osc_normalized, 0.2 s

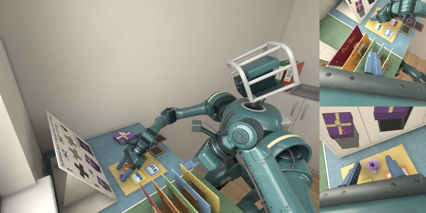R 630 21 31, 62 18 -76, 29 -96 0, 64. L 407 226 245, 43 -41 -80, -70 -71 -1, 0. Base. Camera 576 591 624, -18 -89 -42, -98 18 3

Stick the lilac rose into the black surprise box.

[0.000, 0.002, -0.025, 0.000, 0.000, 0.000, -0.17, 0.000, 0.000, 0.000, 0.000, 0.000, 0.000, 1.00, 0.000, 0.000, 0.000]
